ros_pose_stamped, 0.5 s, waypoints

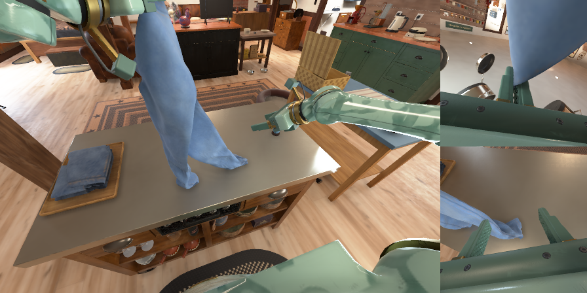R 499 -298 1156, 67 39 -64, 50 -87 -1, 77. L 503 -29 1485, 76 -64 -4, 64 76 -9, 4. Base. Head -17 46. Camera 111 -24 1497, 67 -21 -72, -29 -96 0
right_pose: {position: {x: 0.4989, y: -0.2982, z: 1.1556}, orientation: {x: -0.874, y: -0.232, z: -0.411, w: 0.114}}
right_gripper: {position: 0.0772}
left_pose: {position: {x: 0.5026, y: -0.0293, z: 1.4846}, orientation: {x: 0.216, y: 0.688, z: -0.268, w: 0.639}}
left_gripper: {position: 0.0037}
base: {forward: 0.0000, left: 0.0000, turn_left: 0.000}
head: {pan: -0.299, tilt: 0.799}

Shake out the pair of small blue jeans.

right_pose: {position: {x: 0.4849, y: -0.3183, z: 1.1915}, orientation: {x: -0.873, y: -0.232, z: -0.414, w: 0.116}}
left_pose: {position: {x: 0.5020, y: -0.0290, z: 1.4848}, orientation: {x: 0.217, y: 0.687, z: -0.267, w: 0.640}}
left_gripper: {position: 0.0003}
base: {forward: -0.0002, left: 0.0001, turn_left: 0.000}
head: {pan: -0.295, tilt: 0.790}
